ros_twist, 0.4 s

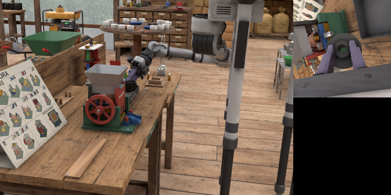R 590 -100 923, 37 72 -59, -3 -63 -78, 29. Base. Camera 191 1586 1399, 17 -94 -30, -98 -19 2

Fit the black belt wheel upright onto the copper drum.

twist: {linear: {x: 0.057, y: 0.017, z: -0.009}, angular: {x: 0.65, y: 0.81, z: -0.82}}
gripper: {position: 0.000}
cmd_vel: {linear: {x: 0.000, y: 0.000}, angular: {z: 0.000}}
